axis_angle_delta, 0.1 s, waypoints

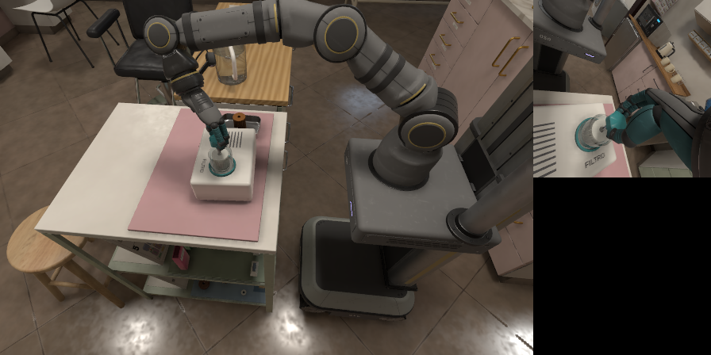R 507 52 188, 0 0 -100, -67 75 0, 26, tips 14 21 104, 20 59 105, 6 59 105. Base. Camera 346 464 619, 7 -59 -80, -99 -10 -1

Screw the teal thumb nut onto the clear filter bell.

position: 0.0 -0.1 -0.5; rotation: -0.21 0.11 -0.97 0.1; gripper: 1.1; thumb: 0.3 3.4 -1.5; index: -0.2 -1.8 -0.6; middle: -0.2 -1.8 -0.7
base: 0.0 0.0 0.0
